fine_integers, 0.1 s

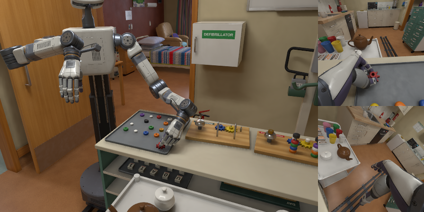R 624 21 329, 0 0 -100, 100 0 0, 96, tips 15 -12 123, 21 106 124, 4 106 125, -13 107 122, -28 104 102. L 555 364 30, -13 -56 -82, -96 27 -3, 8, tips 15 -30 125, 15 -63 126, 6 -44 75, -10 -40 66, -22 -39 59. Base. Camera 1531 250 640, -92 10 -39, 11 99 -2
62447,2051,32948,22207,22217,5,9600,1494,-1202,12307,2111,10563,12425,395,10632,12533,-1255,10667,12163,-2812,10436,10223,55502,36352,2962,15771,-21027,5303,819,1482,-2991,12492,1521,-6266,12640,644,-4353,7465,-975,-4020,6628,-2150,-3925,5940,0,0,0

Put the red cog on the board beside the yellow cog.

62463,2059,32935,22207,22218,1,9600,1492,-1201,12307,2113,10562,12425,393,10631,12533,-1256,10666,12164,-2813,10435,10223,55473,36399,3394,15772,-21025,5297,0,1587,-3749,12198,1633,-5387,12246,644,-4353,7166,-975,-4020,6329,-2100,-3925,5639,-1,-1,1
